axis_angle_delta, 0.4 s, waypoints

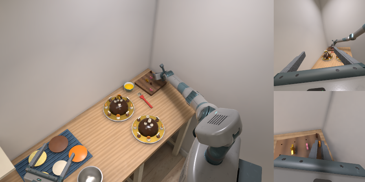R 539 -938 928, 55 -54 -64, -70 -71 0, 14. L 684 133 1337, 11 -99 -7, -99 -10 -8, 128. Base. Camera 207 482 2342, 21 -63 -75, -93 -37 5

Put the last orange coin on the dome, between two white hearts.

right position: 0.0 0.0 0.0; rotation: 0.45 0.83 -0.33 0.3; gripper: 1.0
left position: 0.0 0.0 0.0; rotation: -0.72 -0.70 -0.07 0.1
base: 0.0 0.0 0.0
